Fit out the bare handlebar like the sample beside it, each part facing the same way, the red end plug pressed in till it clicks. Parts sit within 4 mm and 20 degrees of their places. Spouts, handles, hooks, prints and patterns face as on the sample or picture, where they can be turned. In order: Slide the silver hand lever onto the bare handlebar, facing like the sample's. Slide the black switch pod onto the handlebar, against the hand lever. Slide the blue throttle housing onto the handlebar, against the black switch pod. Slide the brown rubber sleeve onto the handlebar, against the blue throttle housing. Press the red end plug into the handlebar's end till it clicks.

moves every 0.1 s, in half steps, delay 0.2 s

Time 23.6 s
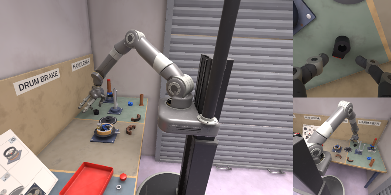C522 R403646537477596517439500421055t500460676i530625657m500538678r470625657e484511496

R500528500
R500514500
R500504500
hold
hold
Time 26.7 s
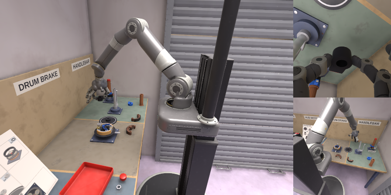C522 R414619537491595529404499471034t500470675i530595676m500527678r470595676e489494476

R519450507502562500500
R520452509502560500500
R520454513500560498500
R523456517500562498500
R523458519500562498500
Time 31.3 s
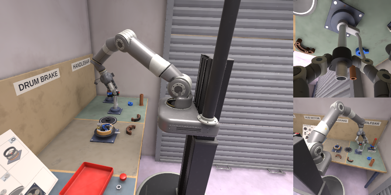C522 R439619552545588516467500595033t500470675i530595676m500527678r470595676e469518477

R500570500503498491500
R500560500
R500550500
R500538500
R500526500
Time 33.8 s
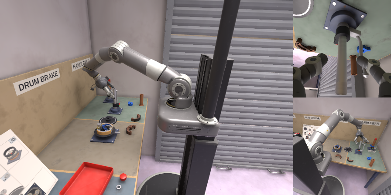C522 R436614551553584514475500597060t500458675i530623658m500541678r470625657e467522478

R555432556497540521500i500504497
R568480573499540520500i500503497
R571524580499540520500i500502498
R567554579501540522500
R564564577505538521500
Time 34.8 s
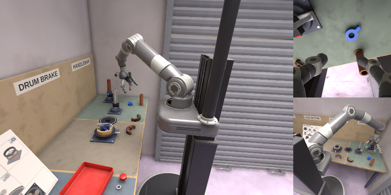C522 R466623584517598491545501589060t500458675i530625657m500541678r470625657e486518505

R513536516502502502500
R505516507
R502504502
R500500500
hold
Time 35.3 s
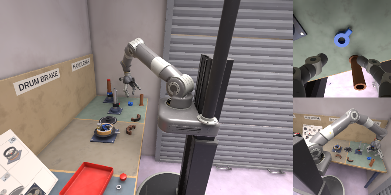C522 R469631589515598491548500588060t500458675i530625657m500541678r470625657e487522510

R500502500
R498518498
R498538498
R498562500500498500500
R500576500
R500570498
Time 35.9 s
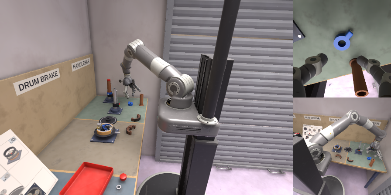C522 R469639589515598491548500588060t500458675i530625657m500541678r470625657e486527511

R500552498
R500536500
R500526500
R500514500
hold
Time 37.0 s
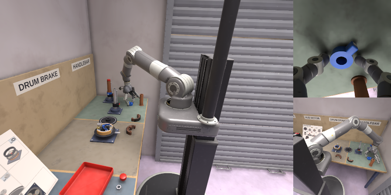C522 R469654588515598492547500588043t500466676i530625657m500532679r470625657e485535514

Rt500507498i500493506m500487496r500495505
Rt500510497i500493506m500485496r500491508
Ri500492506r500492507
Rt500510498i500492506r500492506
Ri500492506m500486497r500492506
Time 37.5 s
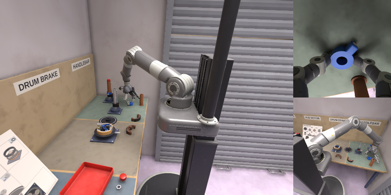C522 R469654588515598492547500588040t500467675i530617663m500530677r470617663e485535514

Ri500492505r500494504
R500498500i500492505
R500484500i500492505m500485496
R500464500i500492505r500497502
R500436500i500493503r500495503
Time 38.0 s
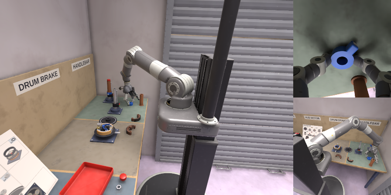C522 R469653589515598491547500588040t500467676i530605672m500531678r470608670e485534514

R500416498500496500500
R498410498500482500500
R497416494500464500500i500497501r500498501
R495432493500450498500
R493444493500442498500
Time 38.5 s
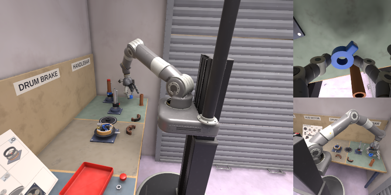C522 R468632588516599495534500594040t500467676i530597675m500531678r470603673e487520508

R493450493500440498500r500498501
R493452491500440498500
R490452487498440500500
R488454486498440500500
R486456486500440498500r500498501
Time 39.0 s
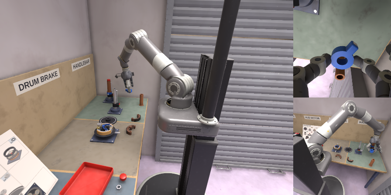C522 R466617586516599504477500597040t500467676i530595676m500531678r470601674e492507501

R483456482500440498500
R481458481500440500500
R483460478500440500500
R480462477500440500500
R476464475498440500500
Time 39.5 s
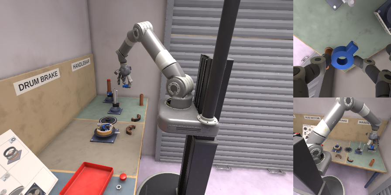C522 R461605581512598513427500568040t500467676i530595676m500531678r470599675e499496495

R474468474498440498500
R474470474500440500500
R471472472500440500500
R473472470500440500500
R471476470500440500500
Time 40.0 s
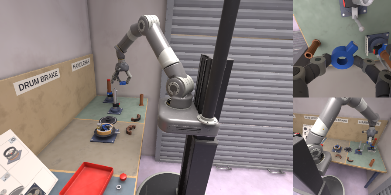C522 R454596574503598517401500515040t500467676i530595676m500531678r470599675e506488490

R469478470500440500500
R467484469498442500500
R467490467498446500500
R460502462500456500500
R455510456500468500500
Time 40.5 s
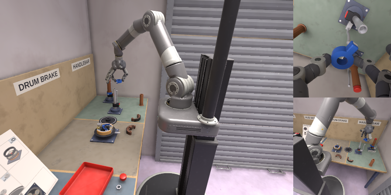C522 R445591565493599516408500460040t500467676i530595676m500531678r470599675e512484488

R460516462500484500500
R472518474
R488510486
R497502496
hold
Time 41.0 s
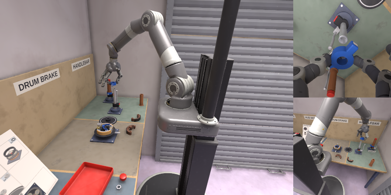C522 R436595556491598515416501446040t500467676i530595676m500531678r470599675e509485486

hold
R505502491498502500500
R511506482496506501500
R517510479496512499500
R515516481496516499500
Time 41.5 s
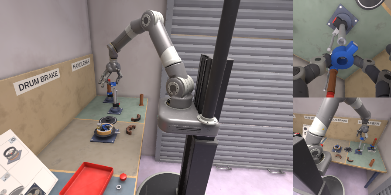C522 R437596555491599514414500448040t500467676i530595676m500531678r470599675e510484486

R510520488496512499500
R505520495
R502518498
R500512498
R500508500
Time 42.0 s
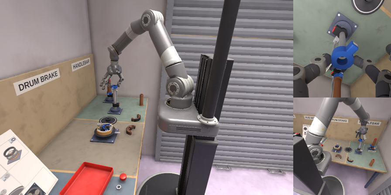C522 R440600552493599512410499456040t500467676i530595676m500531678r470599675e509484486

R502504502
R500502502
R498500500
R498502498
hold
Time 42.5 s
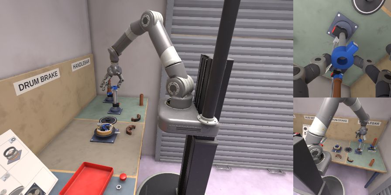C522 R440602552493599512410499455040t500467676i530595676m500531678r470599675e508485486

R499500496
R502500498
R502502500
R500504502
hold
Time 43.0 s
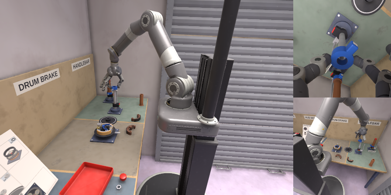C522 R440602552493599512410499455040t500467676i530595676m500531678r470599675e508485486

hold
hold
R500510500
R500520500
R500530498504500501500
R500536498511500504500
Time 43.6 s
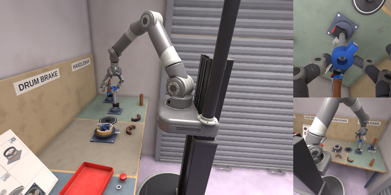C522 R440604552493599512410499455040t500467676i530595676m500531678r470599675e507486487

R502542498520500509500
R503546495526500514500
R503540495528500514500
R503534495526498512500
R501534496524498513500
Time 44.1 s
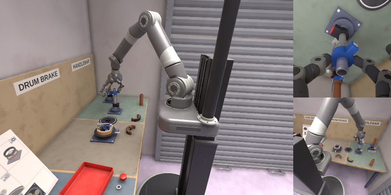C522 R440615551486595527410499456040t500467676i530595676m500531678r470599675e505485481

R502536498522498511500
R502538498520500509500
R501540496519500507500
R500540498515498506500
R500540500
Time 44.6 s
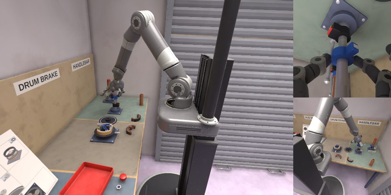C522 R440625551476586546411499455040t500467676i530595676m500530678r470599675e490490468

R500536500
R500528500
R500516500
hold
hold
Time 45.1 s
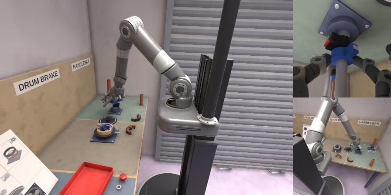C522 R440634551474583549411500454040t500467676i530595676m500530678r470599675e482496465

Rm500487496r500499500
Rt500504499m500494499
R500498500t500499500m500500501r500501500
Rt500498500m500501500r500501500
Rt500497500m500502500
Rt500496500m500503499
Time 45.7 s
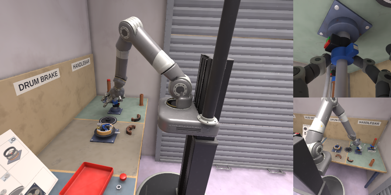C522 R440634551474583549411500454042t500466676i530595676m500532679r470600675e482496465

R500498500t500494500i500510495m500507500r500508495
R505488493i500516491m500506500r500514492
R510474484i500517490r500515491
R513454476i500515490r500513490
R514438472i500511492r500511491
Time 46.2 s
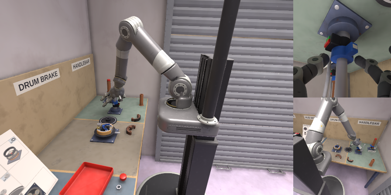C522 R441632550474583550411500454054t500460676i530606670m500538678r470609669e484494463

R514414472i500509494r500510492
R517396477498502498500i500506495
R534398499493502495500i500505496
R553410526491502493500
R567436555489502496500i500505496e589468539
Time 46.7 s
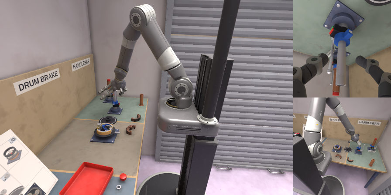C522 R445610543474583549411500454056t500459676i530622659m500539678r470623658e506478458

R573464570489500496500e552486539
R576486577489500494500i500502498e526498541
R577496583489500494500e510506541
R579502583491500495500e505510546
R577506579491500495500
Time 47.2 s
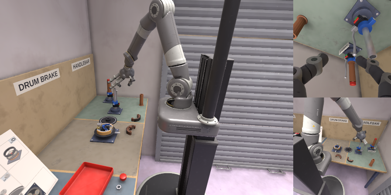C522 R465599560479589540411500455056t500459676i530625656m500539678r470625657e520474469

R578518577491500495500
R579532579491500495500
R573546570493500495500
R561558555495500497500
R546556536498502498500
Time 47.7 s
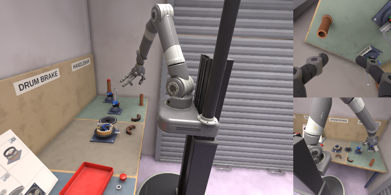C522 R486604581483593532411500455056t500459676i530625657m500539678r470625657e522480487

R529542520
R513524508
R504510501
hold
hold
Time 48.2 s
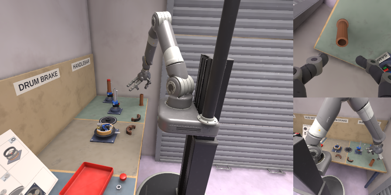C522 R496616589485594531410500455056t500459676i530625657m500539678r470625657e523484496

hold
R500500500
R500502500t500504500m500496500
R500514500t500502500i500499501r500499501
R500530500t500506499i500495504m500491498r500496504
R498550500t500501500i500499500m500498500r500500499
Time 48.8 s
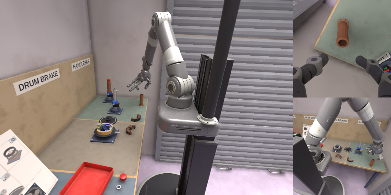C522 R495616589485594531410500455053t500461676i530625657m500537678r470625657e523485497

R498564500t500505499i500498501m500494499r500499500
R500570500t500499500i500503498m500501501r500503498
R500564500t500501501m500502501r500505496
R500550500t500500501
R500536500r500502498
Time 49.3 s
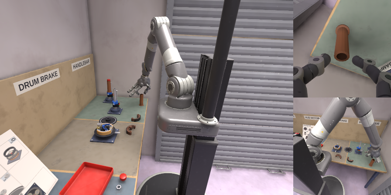C522 R495632589485594531410500456044t500464675i530624657m500532678r470622660e521492507

R502526500
R500520498
R500512498
hold
hold
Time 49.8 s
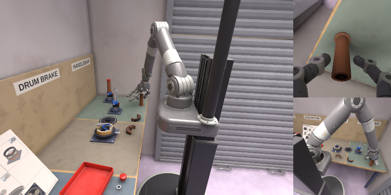C522 R495641589485594531410500456046t500464676i530625657m500534678r470625657e522496511

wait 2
Rt500509500m500491500
Rt500513500m500487500
Rt500513500m500487500
Rt500503499m500496499r500499501
Rt500504497i500497503m500492496r500494505
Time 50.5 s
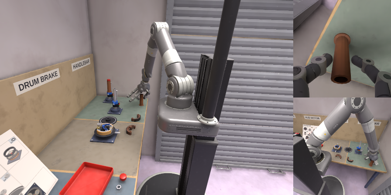C522 R495641589485594531410500456030t500472676i530625657m500525679r470625657e522496511

R500500500t500507496i500492506m500486494r500493506
Rt500508497i500491508r500492506
Rt500510497i500492506m500486495r500492506
Ri500492506m500486496r500492506
Ri500492505r500492505
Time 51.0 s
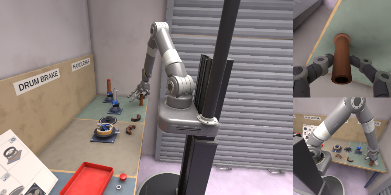C522 R495641589485594531410500455028t500473675i530617664m500524678r470617663e522496511

Ri500492505r500492505
R500490500i500492505r500492505
R500476500i500492505m500486495r500492505
R500454500i500493504r500492505e494476471
R500430500e493466456
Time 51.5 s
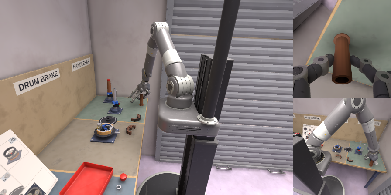C522 R495639589485594531410500455028t500473675i530605672m500524678r470605672e522495510

R495408497e498458444
R493394495i500498501r500499500e498456434
R484390490
R471390484
R458398476i500498500r500498501
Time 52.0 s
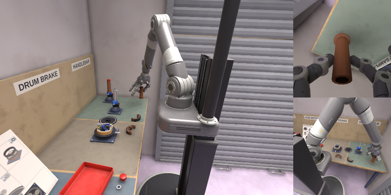C522 R494616588484594531411500455028t500473675i530599675m500524678r470597676e522483494

R443406468
R430416462i500498501r500497501
R420430455
R416440452
R412446451
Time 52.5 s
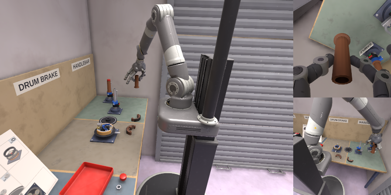C522 R479590580484594531410500455028t500473675i530596676m500524678r470595676e522476477

R409456447
R405466446
R407484447
R418506454
R436516465
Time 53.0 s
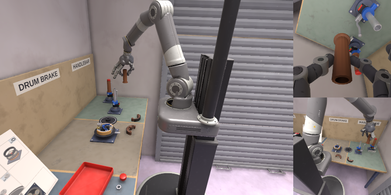C522 R454578565485594531410500456028t500473675i530595676m500524678r470594676e517475469

R458518476500498500500
R478512485
R493506495
hold
R500500500
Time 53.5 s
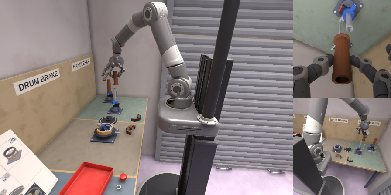C522 R441581558485594531411501455028t500473675i530595676m500524678r470594676e512477468

hold
R499500494
R497502482498500502500
R494508475
R494516471496500503500
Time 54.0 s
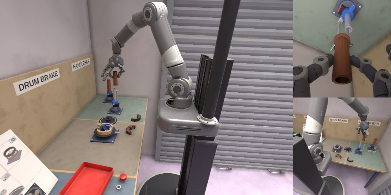C522 R441582556484594530411500455028t500473675i530595676m500524678r470594676e512477468

R494520477
R499520490
R502518498
R500514500
R502510500
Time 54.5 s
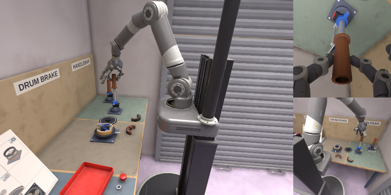C522 R440587551483594529411498455028t500473675i530595676m500524678r470594676e512477467

R504506501
R502502502
R498500502
R496502501
R495502497
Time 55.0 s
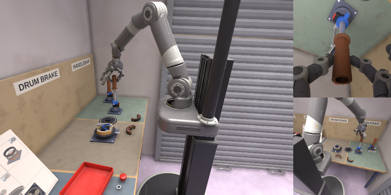C522 R440588552483594529411498455028t500473675i530595676m500524678r470594676e511477468

R497500496
R504498497
R504500499
R500504502
hold
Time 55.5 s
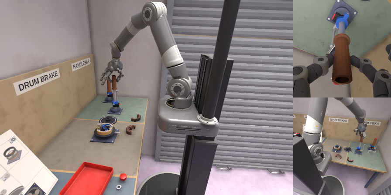C522 R440589551483594529411498455028t500473675i530595676m500524678r470594676e511477467

R500502500
hold
hold
hold
R500508500t500515496i500501499m500478492r500502499
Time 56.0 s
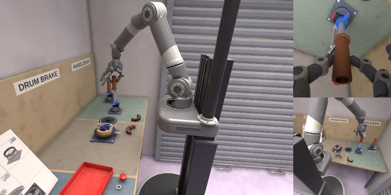C522 R440590551483594529411498455028t500473675i530595676m500524678r470594676e511477468

R500518500t500519494m500473489
R500530500i500500499m500472488r500501500
R500536500i500499500m500471488
R500548500r500499501
R500558500
R500562500
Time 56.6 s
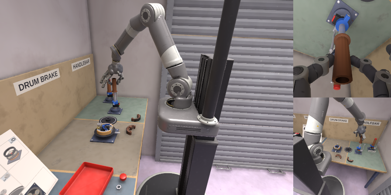C522 R440597552483594529411498455026t500474675i530595676m500524678r470596676e507480470

R500560500e470520513
R500550500
R500538498
R500528498
R500522500
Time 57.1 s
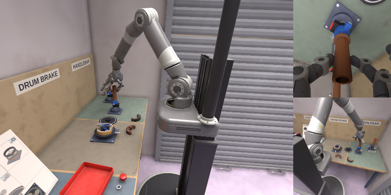C522 R440613552483594529411498455026t500474675i530595676m500524678r470595677e500485474

R500512500
hold
hold
hold
Rt500514495m500478492
